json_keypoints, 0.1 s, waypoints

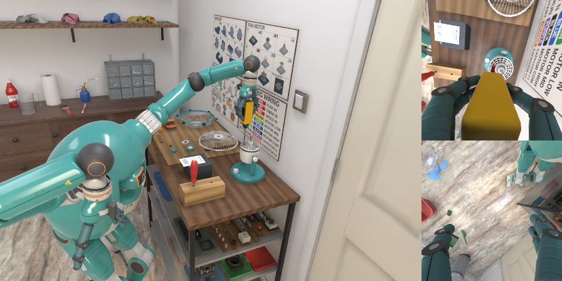R 323 -380 276, -12 0 -99, 0 100 0, 126, tips 0 -75 146, 12 74 147, -12 74 147. L 465 462 326, -1 -2 -100, 64 77 -2, 36, tips 0 26 145, 12 -26 146, -12 -27 147. Base. Camera 749 -791 821, -31 84 -44, 93 36 3
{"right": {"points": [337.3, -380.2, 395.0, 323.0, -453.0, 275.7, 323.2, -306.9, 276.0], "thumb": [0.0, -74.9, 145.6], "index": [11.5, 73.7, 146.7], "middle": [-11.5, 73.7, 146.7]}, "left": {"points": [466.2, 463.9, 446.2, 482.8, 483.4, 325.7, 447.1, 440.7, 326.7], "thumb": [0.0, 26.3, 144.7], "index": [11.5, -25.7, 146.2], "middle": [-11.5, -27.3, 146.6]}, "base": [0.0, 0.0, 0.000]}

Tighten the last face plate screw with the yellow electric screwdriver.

{"right": {"points": [336.5, -380.3, 394.9, 322.2, -453.1, 275.6, 322.4, -307.0, 275.9], "index": [11.5, 73.6, 146.8], "middle": [-11.5, 73.6, 146.8]}, "left": {"points": [464.9, 464.1, 440.4, 478.0, 478.0, 320.1, 451.1, 445.9, 320.8], "thumb": [0.0, -1.6, 133.3], "index": [11.5, -2.1, 138.2], "middle": [-11.5, -3.5, 139.1]}}
